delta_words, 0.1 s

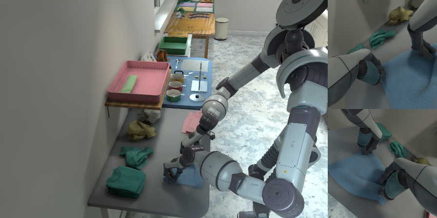R 147 1113 1173, 14 99 -2, -99 13 -3, 18, tips 21 39 153, 30 78 155, 5 77 155. L 44 1130 1030, 5 100 -2, 91 -5 -41, 0, tips 22 -55 153, 30 -69 154, 6 -62 154. Base. Camera 1892, -1 56 83, 100 1 0

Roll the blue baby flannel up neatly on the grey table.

R up 1 tipaway 0 open 1t500499500i500500500m500501500 L up 1t501494498i500504499m500501500 B500500500
